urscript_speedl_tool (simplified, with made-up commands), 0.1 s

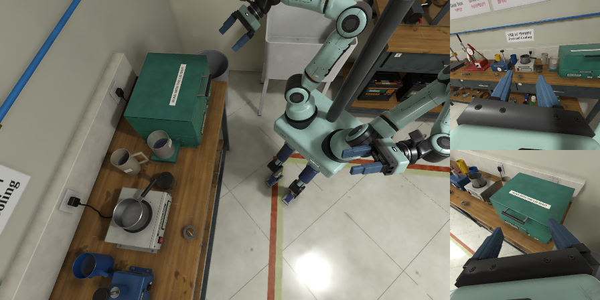R -20 620 798, -76 55 -35, -49 -12 86, 94. L 322 607 247, -99 12 -10, -6 29 95, 50. Camera 993, -5 90 44, 100 6 0

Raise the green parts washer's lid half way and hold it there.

right: speedl(in_tool([0.102, -0.093, 0.190, 0.05, 0.05, -0.23]), a=5)
right: rq_move(0)
left: speedl(in_tool([0.021, 0.058, 0.090, -0.18, 0.05, 0.41]), a=5)
left: rq_move(120)
